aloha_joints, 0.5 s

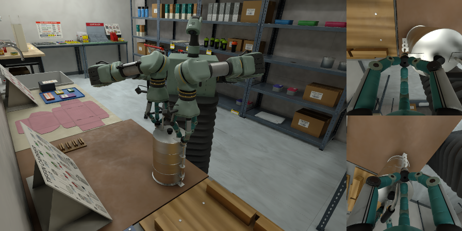R joints 95 34 -74 114 -128 133 78, 428 -136 1100, 0 0 -100, -71 70 0, 19, tips 0 -18 146, 15 9 147, -15 8 146. L joints 110 5 -103 71 -101 105 -76, 544 -15 1100, -1 0 -100, -26 -97 0, 19, tips 0 18 147, 15 -9 147, -15 -9 147. Torso joints 398. Base. Camera 1208 -12 1499, -90 -7 -43, -9 100 4
[1.923, 0.090, -1.794, 1.235, -1.758, 1.837, -1.321, 0.13, 0.000, 0.018, 0.147, 0.015, -0.009, 0.147, -0.015, -0.009, 0.147, 1.660, 0.590, -1.290, 1.995, -2.225, 2.324, 1.367, 0.14, 0.000, -0.018, 0.146, 0.015, 0.009, 0.147, -0.015, 0.008, 0.146, 0.398, 0.000, 0.000, 0.000]

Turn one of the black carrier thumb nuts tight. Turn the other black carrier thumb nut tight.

[1.881, 0.100, -1.718, 1.237, -1.851, 1.903, -0.144, 0.13, 0.000, 0.018, 0.147, 0.015, -0.009, 0.146, -0.015, -0.009, 0.147, 1.766, 0.610, -1.436, 1.995, -2.062, 2.139, 0.269, 0.14, 0.000, -0.017, 0.147, 0.015, 0.009, 0.147, -0.015, 0.009, 0.147, 0.398, 0.000, 0.000, 0.000]
